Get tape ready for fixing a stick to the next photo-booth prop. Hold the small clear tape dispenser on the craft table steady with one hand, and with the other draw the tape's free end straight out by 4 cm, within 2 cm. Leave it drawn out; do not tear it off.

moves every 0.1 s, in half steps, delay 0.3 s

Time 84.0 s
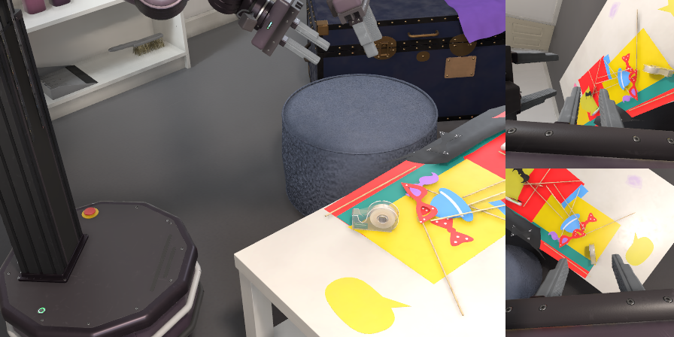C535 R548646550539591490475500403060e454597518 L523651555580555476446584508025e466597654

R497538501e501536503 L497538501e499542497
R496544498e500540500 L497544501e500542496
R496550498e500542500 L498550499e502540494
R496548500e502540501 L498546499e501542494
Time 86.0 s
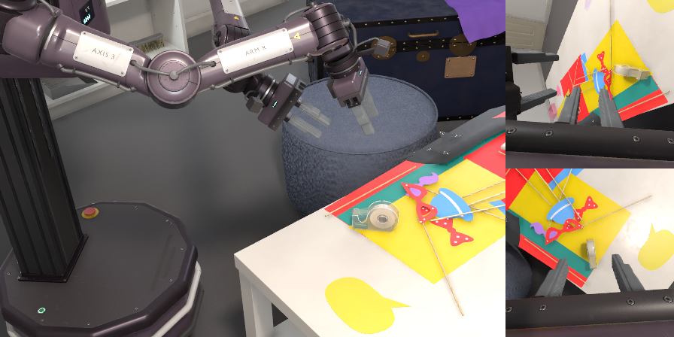C535 R547690550539591490475500403060e454640517 L524694555580554476446584508025e467639654

R497538501e501538503 L498540499e500542496
R496534498e501536503 L498536499e499540497
R498536499e501536503 L497536501e501538498
R498540499e501538503 L497538501e501540498
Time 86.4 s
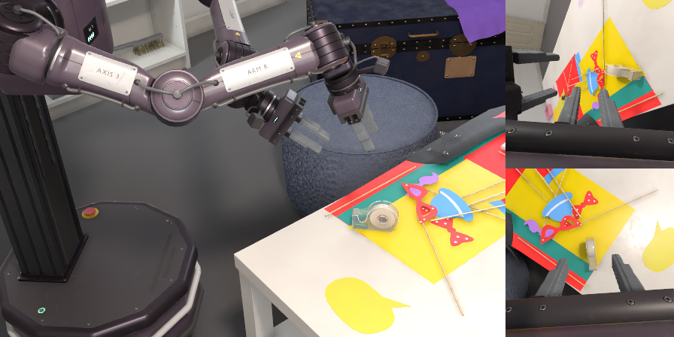C535 R548700550539591490475500403060e454649517 L523704555580555476446584508025e467649654

R497538501e501538503 L500540500e499544497
R496536500e502536501 L500538500e499542497
R496536500e502536501 L498536499e501540498
R498538499e501538503 L498536499e501542498
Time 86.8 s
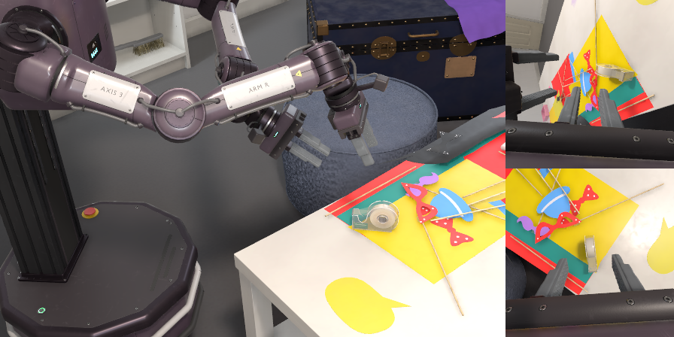C535 R548709550539591490475500403060e454658518 L523713555580555476446584508025e467658654

R498538499e501538503 L498538499e499544497
R497538501e501536503 L497540501e499542497
R497536501e501536503 L499538502e501540498
R498538499e501538503 L500538500e501540498
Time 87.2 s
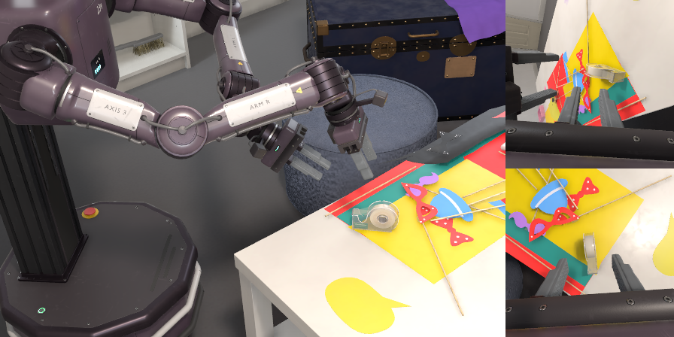C535 R547718550539591490475500403060e454667517 L523722554580554475446584508025e467667654

R498536499e502536501 L498536499e499542497
R498532499e503534503 L498532499e498542499
R498524499e503532503 L499524502e499542502
R497516501e503522503 L499518502e500530500
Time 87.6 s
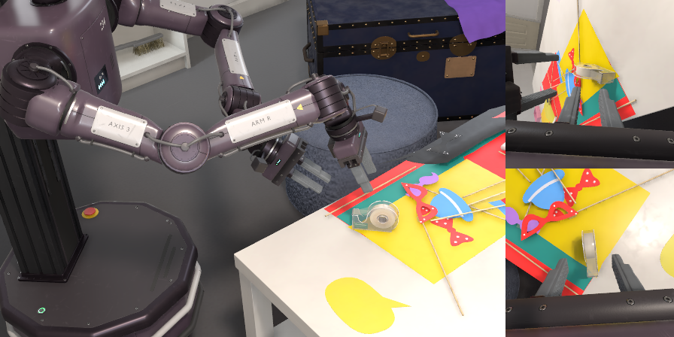C535 R548726550539591490475500403060e454676518 L524731555580554476446584508025e467676654

R497508501e501510503 L498510499e499516497
hold
hold
hold
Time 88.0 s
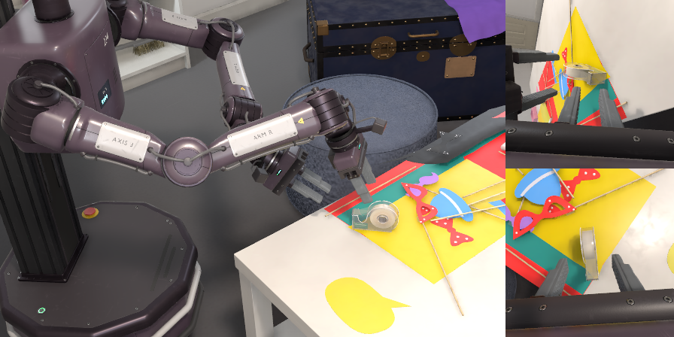C535 R548733550539591490475500403060e454683518 L524737555580555476446584508025e467684654

hold
hold
R508518497500496500500 L510506498500498500500e507492488
R519538495498494499500 L520514493e512486477
R523550492 L527520492501498498500e512486472
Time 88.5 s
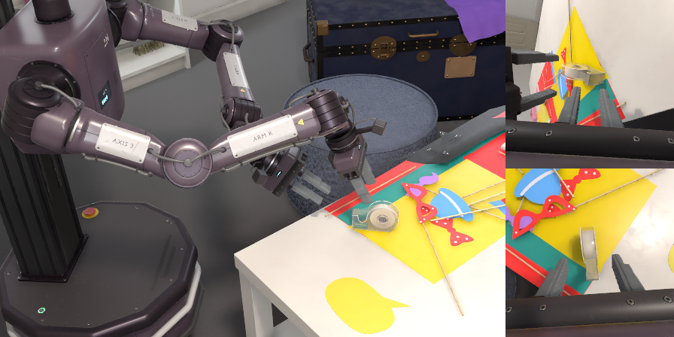C535 R547733550539591490475500403060e454684518 L523737554580555476446584508025e466684654

R524554495500498500500 L527522492e512484472
R521550496 L525518493500498500500e511484470
R517540496 L522518494e509486469
R511528496 L519516495e506492476
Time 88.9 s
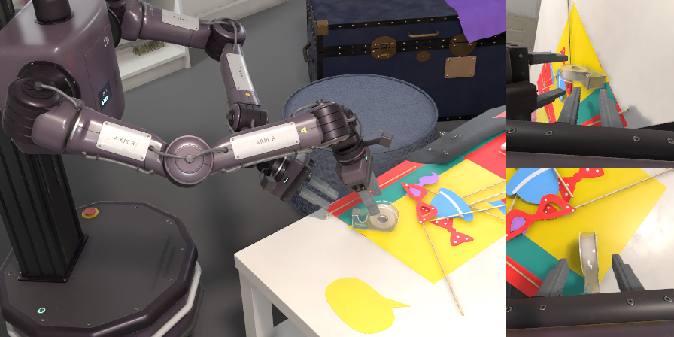C535 R552742549539591491478499402060e455683519 L528741553581554477446584507025e468682650

R505520498 L517514496500498500500
R503512499 L512510497
L508508497
R498500499 L504504500
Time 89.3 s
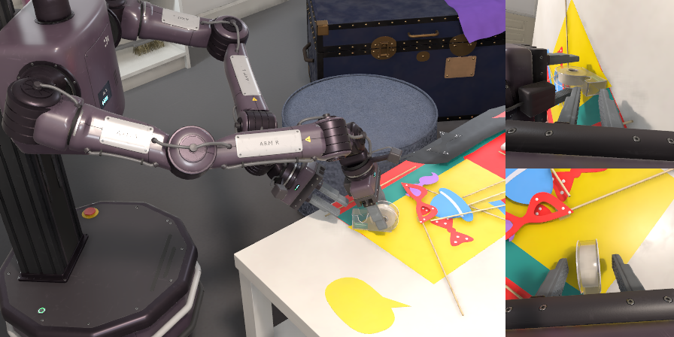C535 R556751548539592491478499402060e456681523 L534745552581554478446584507025e470679644

hold
hold
R496498500501500498460
R496498500501500498460
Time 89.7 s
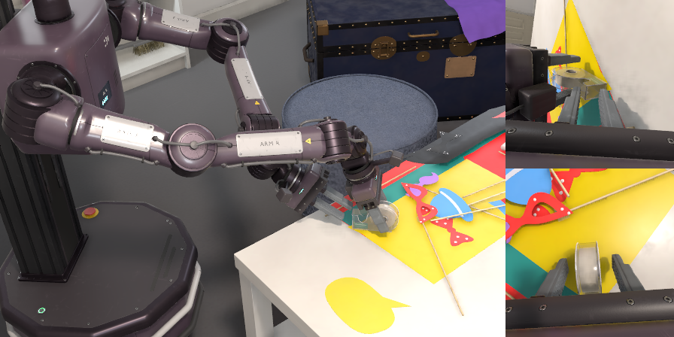C535 R557752548539591491478500402060e456681525 L535747551581554478446584506025e470679642

R496498500500500500460
hold
R498496499500500500460
R496498498500500500464
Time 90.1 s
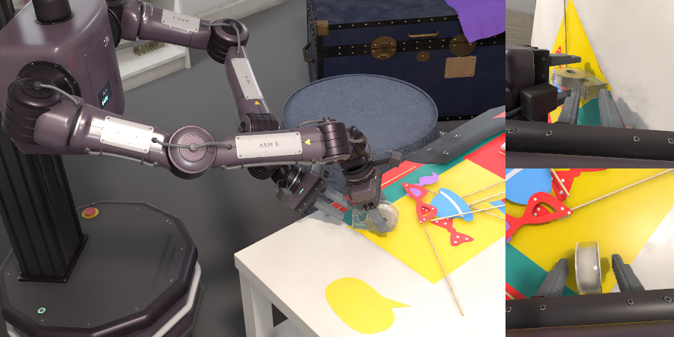C535 R556752548540591491478500402060e455682524 L535747551581554478446584506025e470679642

hold
hold
hold
hold
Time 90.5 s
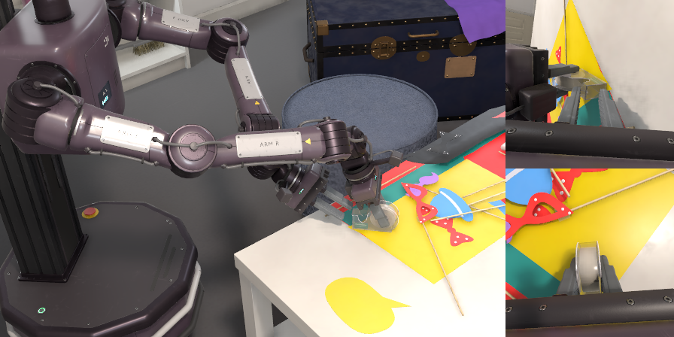C535 R556752548540591491478500402025e456681524 L535747551581554478446584506025e470679642

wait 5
L498496499
hold
hold
hold
L509508499e504492486
L517516496e506488476
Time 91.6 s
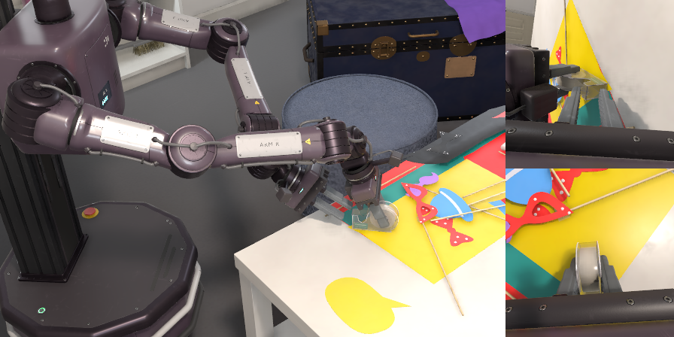C535 R556752548540591491478500402025e456681524 L535747551581554478446584506025e470679642

L515516496
L505514498
L500508500
L497508503
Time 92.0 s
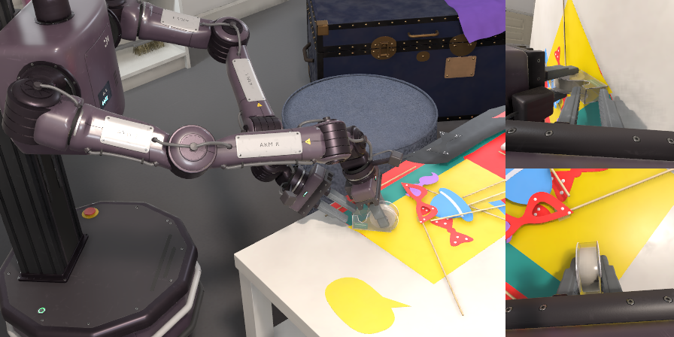C535 R556752548540591491478500402025e456681524 L538749551581554478446584506025e471678640

L492506503
L485506504
L480506507
L482504506502502501497
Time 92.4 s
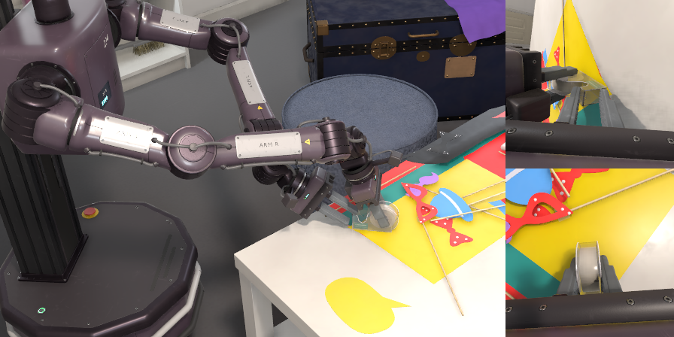C535 R556752548540591491478500402025e456682524 L538750550582553478446584506025e471678638

L497494507506500487500
L509484508509500478500
L509484504507500483500
L503492503502500494497
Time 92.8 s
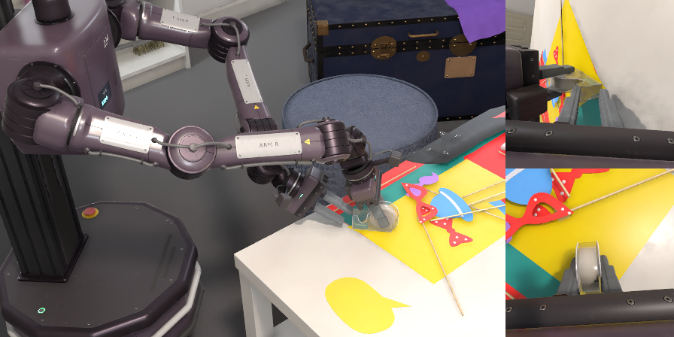C535 R556752548540591491478500402025e456682524 L535750551582552478448585507025e471677640

L497498501
L498498499500500500497
L498498499
L497498501500500500497
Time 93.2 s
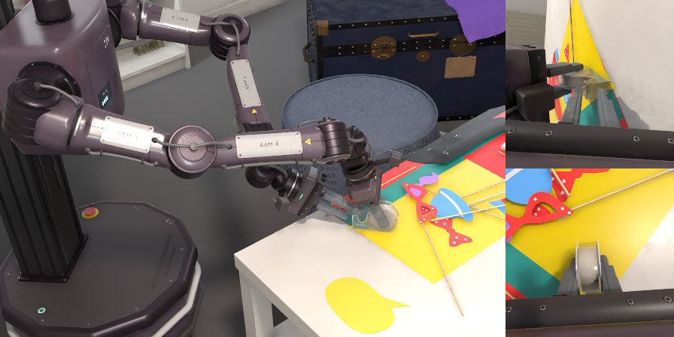C535 R556752548540591491478500402025e456682524 L537748552587545480456589510019e472675637

hold
L500498500498500499497
hold
L498498499500500500497
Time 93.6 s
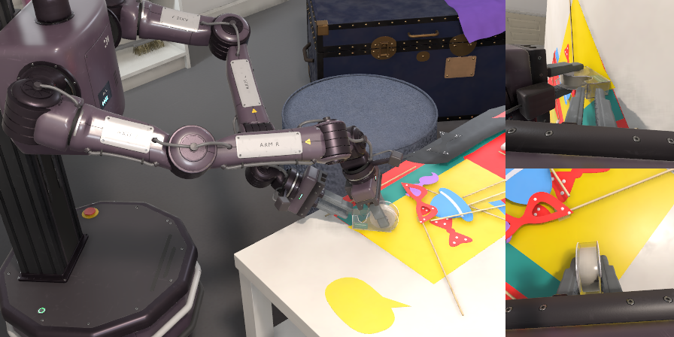C535 R556752548540591491478500402025e456682524 L537748552587545480456589510013e472674638

hold
L498500499500500500497
hold
L497500501
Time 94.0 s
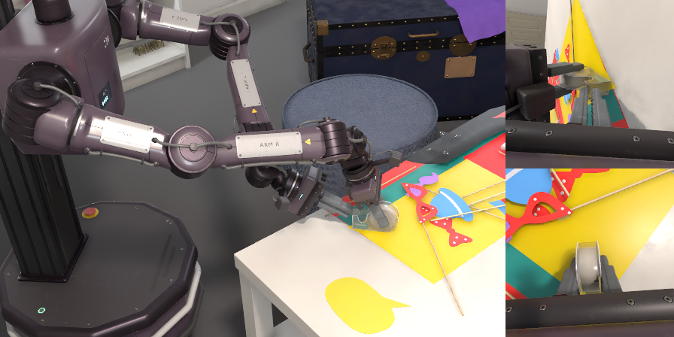C535 R556752548540591491478500402025e456682524 L537748552587545480456589510005e472674638

L492500503
L485498504
L478500506502500501507
L473500506
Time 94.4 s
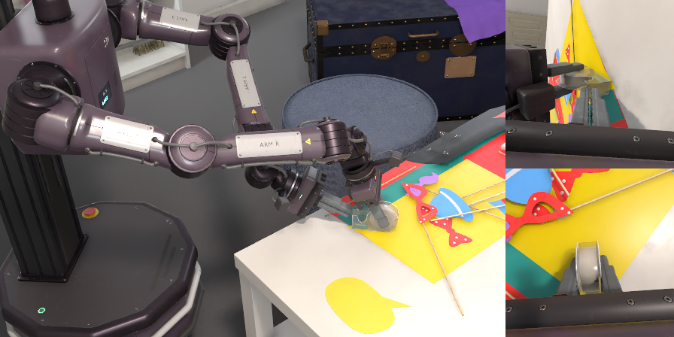C535 R556752548540591491478500402025e456681524 L537748552588544480457590509003e472674637

R498498499 L473500506
L481498505
L490498502
L496498500
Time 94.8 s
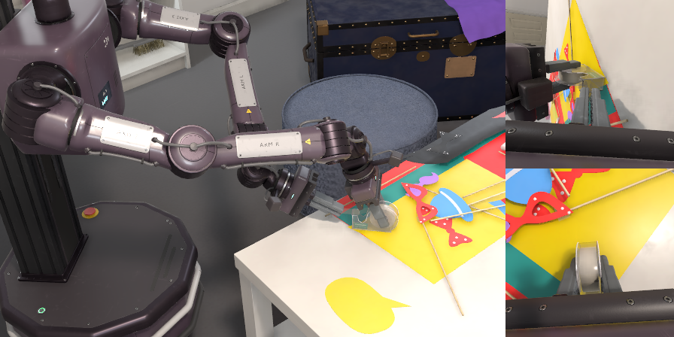C535 R556752548540591491478500402025e456681524 L532748553588544480457590510003e472674639

hold
hold
hold
hold
L499500502499500502522
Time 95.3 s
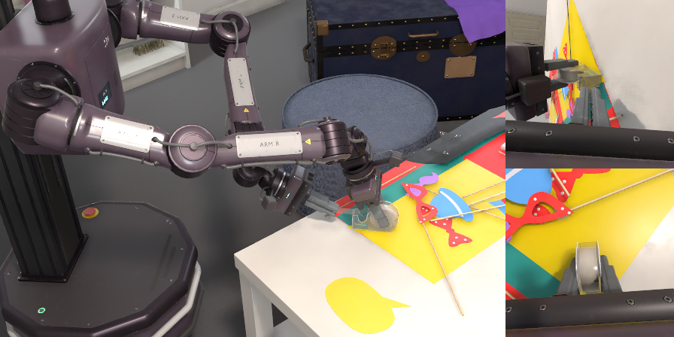C535 R556752548540591491478500402025e456681524 L530747554587544480457590510003e472674640

hold
hold
L498498499
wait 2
R496498500500500500535 L490494502
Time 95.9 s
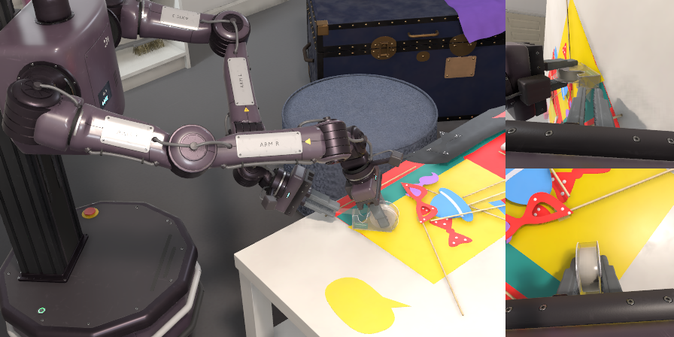C535 R556752548540591491478500402025e456681524 L530748554587545480456589510017e472674640

L473484506
L457472510
L447464512
R498498499 L447462512
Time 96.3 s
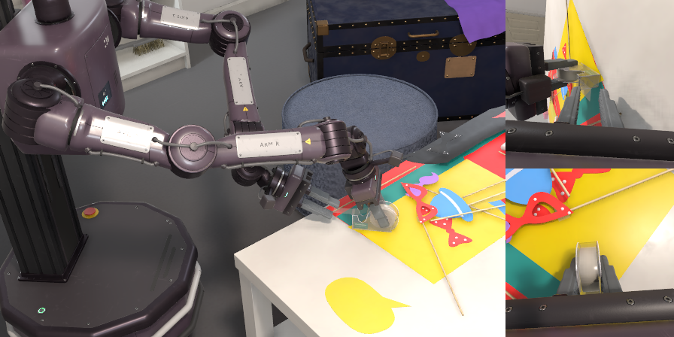C535 R556752548540591491478500402025e456681524 L528747554587545480456589510025e472674640

L456466512
L471476507501498498500
hold
R493488501 L498498499
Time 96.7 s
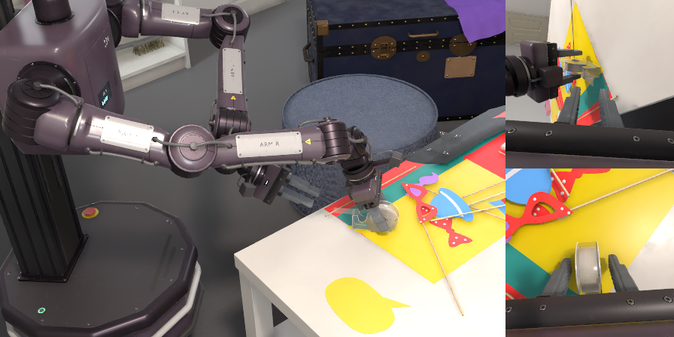C535 R557752548540591491478500402058e456681524 L517739557587545480456589510025e472672646

R485472504
R477454503
R472442503
R470436504
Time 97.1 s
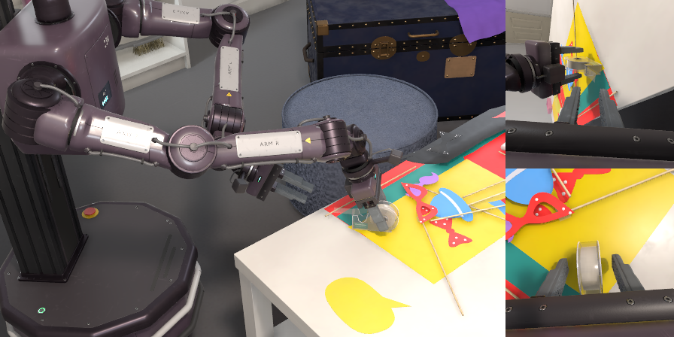C535 R556751548540591491478500402060e456681524 L515737557587545481456590510025e472673648

R472438505
R474444504
R478452506
R483466504
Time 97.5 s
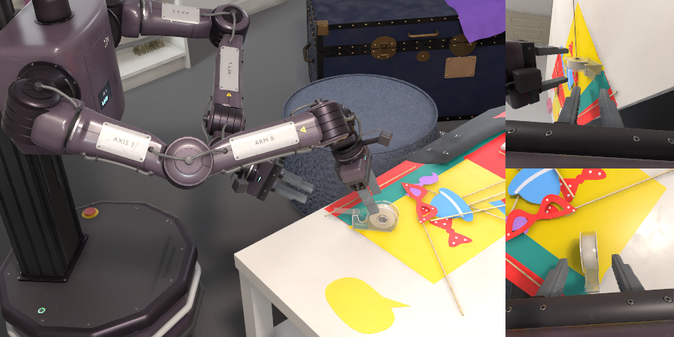C535 R550738549540591491478500402060e454683518 L515737557587545481457590510025e472673648

hold
hold
R498498499
hold
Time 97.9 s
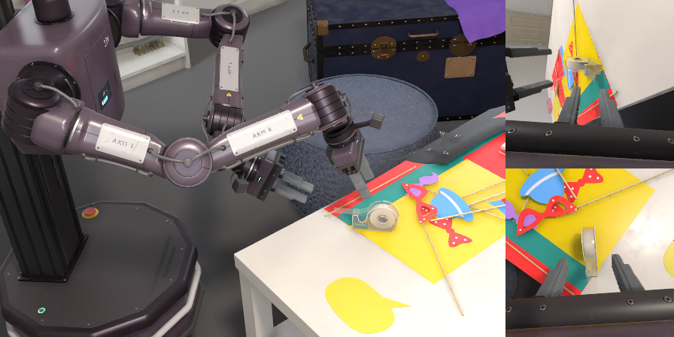C535 R546729550540591491478500402060e455683517 L515737557587544481457590510025e472673648

hold
hold
R497498501
hold
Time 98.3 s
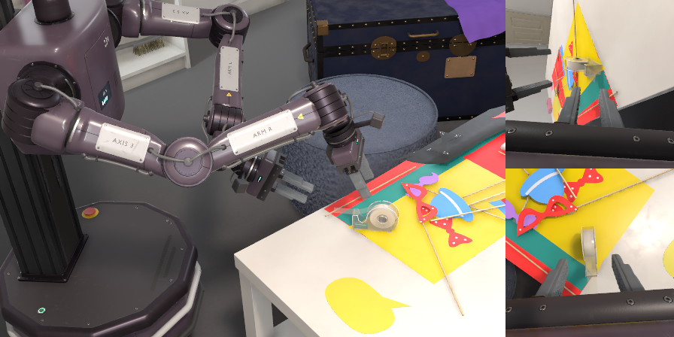C535 R546729550540591491478500402060e455683517 L515737557587545481457590510025e472673648

hold
hold
hold
hold
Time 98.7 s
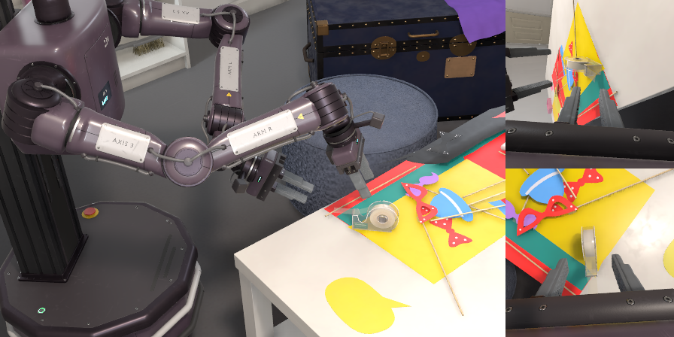C535 R546729550540591491478500402060e455683517 L515737557587545481457590510025e472673648

done
